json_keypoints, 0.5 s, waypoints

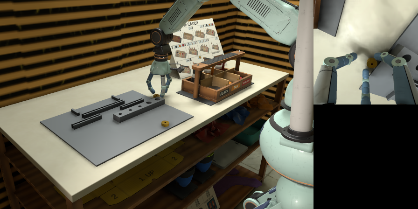R 551 57 28, 0 0 -100, 3 100 0, 47, tips 0 -32 147, 27 16 147, -27 16 146. Base. Camera -284 920 527, 64 -64 -43, -70 -71 2
{"arm": {"points": [551.3, 56.6, 147.9, 550.1, 23.4, 27.8, 551.8, 90.7, 28.0], "thumb": [0.0, -31.9, 146.9], "index": [27.3, 15.9, 146.7], "middle": [-27.3, 15.8, 146.5]}, "base": [0.0, 0.0, 0.000]}

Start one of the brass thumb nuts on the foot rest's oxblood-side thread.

{"arm": {"points": [550.7, 64.3, 147.9, 550.1, 36.3, 27.8, 550.6, 93.1, 28.0], "thumb": [0.0, -25.9, 144.9], "index": [20.3, 11.9, 144.7], "middle": [-20.3, 11.8, 144.5]}, "base": [0.0, 0.2, 0.000]}
